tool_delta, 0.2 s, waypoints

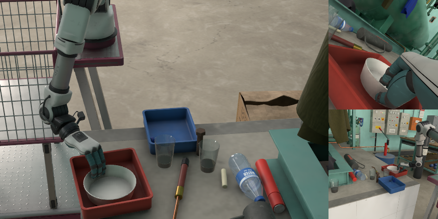R -178 1066 1306, 32 89 -32, 63 -45 -63, 3, tips 16 36 124, 22 56 126, 4 52 124, -12 54 122. Camera 1102, 1 54 84, 100 -2 0

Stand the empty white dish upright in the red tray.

R500504482500500500527t499484499i500520500m500517501r500517500
